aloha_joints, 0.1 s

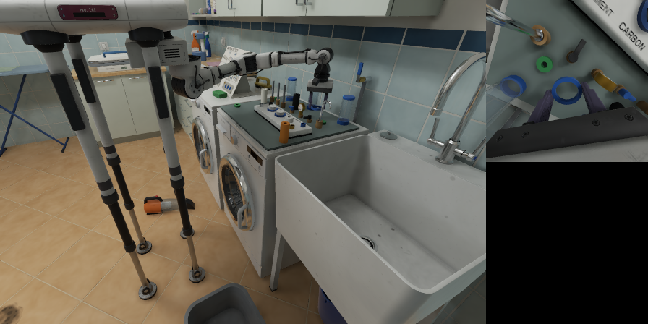R joints -26 97 84 77 -95 -96 80, 827 -132 928, 1 0 -100, -74 67 -1, 54. Torso joints 581. Base. Camera 78 -1023 1307, 31 78 -53, 93 -38 -1
[-0.458, 1.684, 1.472, 1.347, -1.658, -1.684, 1.403, 0.49, 0.581, 0.000, 0.000, 0.000]

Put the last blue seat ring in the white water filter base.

[-0.486, 1.708, 1.445, 1.506, -1.704, -1.706, 1.270, 0.40, 0.585, 0.000, 0.000, 0.000]
